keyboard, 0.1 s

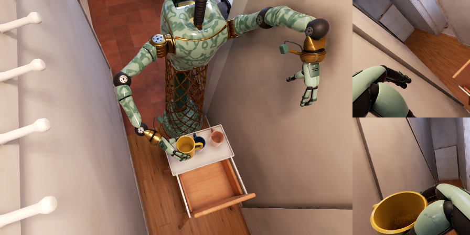R 49 866 234, 85 49 17, 28 -15 -95, 75, tips 13 -6 105, 16 85 105, 3 79 106. L 417 600 358, 0 100 0, -30 0 95, 81, tips 13 10 103, 18 -89 104, 3 -90 105. Camera 1974, 1 92 40, 100 -2 0

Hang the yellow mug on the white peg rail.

R> a1 r16 s10 k1 e4 l2 x15
